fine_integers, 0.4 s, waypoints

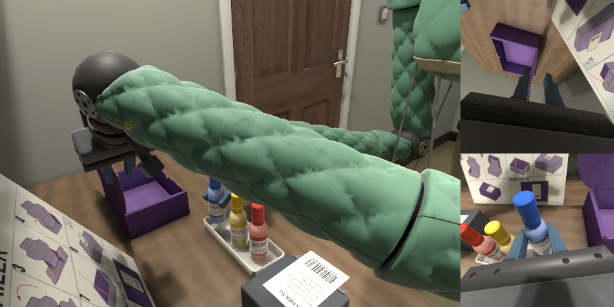R 659 -141 100, 79 43 -43, 50 -86 5, 35. L 838 -133 212, 12 -56 -82, 97 25 -2, 26. Base. Camera 804 374 451, -31 -85 -42, -93 36 -6
65939,-14125,9980,-23776,-6811,-15312,3498,83789,-13326,21168,16034,20772,-5328,2563,0,0,0

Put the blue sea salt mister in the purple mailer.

68704,-17094,12668,-23645,-17415,-14903,2527,83825,-13421,21105,16034,20772,-5323,2563,1,-1,1
